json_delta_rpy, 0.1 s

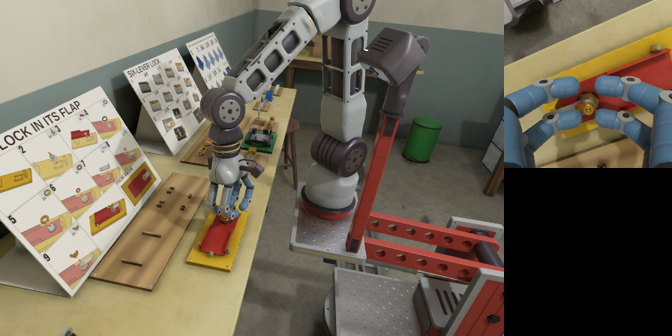R 567 313 52, -16 7 -99, 36 93 1, 13, tips 18 -14 131, 18 14 131, -18 14 131, -18 -14 131. Base. Camera 439 942 539, 12 -86 -49, -98 -19 8

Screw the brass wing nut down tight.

{"arm": {"position": {"x": -0.7, "y": -2.8, "z": -2.0}, "rotation": {"roll": 0.1, "pitch": 0.1, "yaw": 10.2}}}
